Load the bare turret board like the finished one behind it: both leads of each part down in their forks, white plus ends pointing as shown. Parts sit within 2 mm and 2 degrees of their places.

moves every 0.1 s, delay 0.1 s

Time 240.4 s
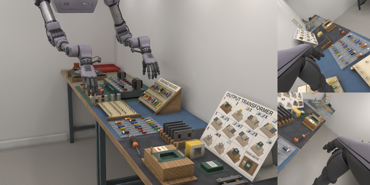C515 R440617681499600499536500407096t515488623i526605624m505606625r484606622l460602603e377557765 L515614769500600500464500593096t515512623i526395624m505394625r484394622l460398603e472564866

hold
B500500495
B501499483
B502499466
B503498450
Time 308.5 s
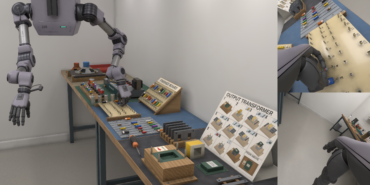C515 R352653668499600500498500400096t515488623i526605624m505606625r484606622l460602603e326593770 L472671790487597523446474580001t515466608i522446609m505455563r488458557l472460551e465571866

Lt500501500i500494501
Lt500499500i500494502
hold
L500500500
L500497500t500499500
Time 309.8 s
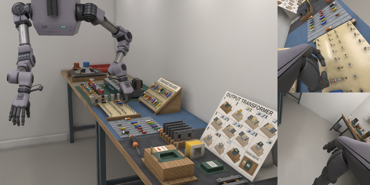C515 R352653668499600500498500400096t515488623i526605624m505606625r484606622l460602603e326593770 L478663782487597520439477576004t515467608i522440610m505456571r489460564l473462557e475567861

L529500457498486495500m500500501
L530499455497486495500
L530499456497486496500
L529500457497486496500
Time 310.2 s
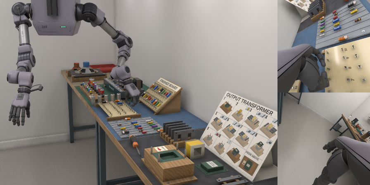C515 R352653668499600500498500400096t515488623i526605624m505606625r484606622l460602603e326593770 L490663765490598514424483563004t515467608i522440610m505456574r489460566l473463559e475577848

L529500457497486496500
L529500456497486496500
L530500456497486496500
L529500457497486496500
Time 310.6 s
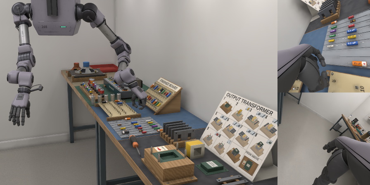C515 R352653668499600500498500400096t515488623i526605624m505606625r484606622l460602603e326593770 L502663747492599509412489547004t515467608i522440610m505456574r489460566l473463559e473587832

L527501460497487496500
L522503465497489497500
L518505472497491498500
L513507481498494498500
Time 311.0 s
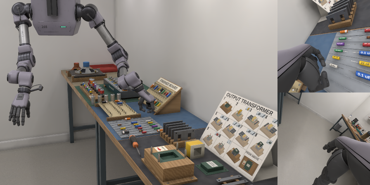C515 R352653668499600500498500400096t515488623i526605624m505606625r484606622l460602603e326593770 L513664732495600504405494532004t515467608i522440610m505456574r489460566l473463559e468593812

L509507488499496498500
L504505495
L501502498
hold
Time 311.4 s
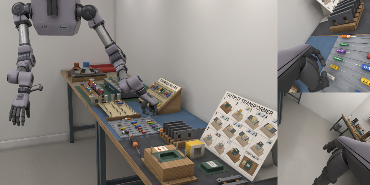C515 R352653668499600500498500400096t515488623i526605624m505606625r484606622l460602603e326593770 L518666724496600501403496524004t515467608i522440610m505456574r489460566l473463559e465595803

hold
L500503498t500502500i500498500
L501506495t500505500i500495500
L501509491t500506500i500494500
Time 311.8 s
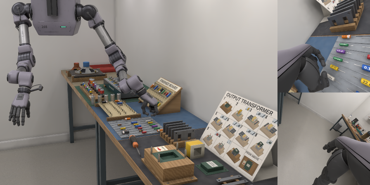C515 R352653668499600500498500400096t515488623i526605624m505606625r484606622l460602603e326593770 L518667724497600501403497524004t515467608i522440610m505456574r489460566l473463559e464595802

L501511488
L502512490
L502512493
L501512497
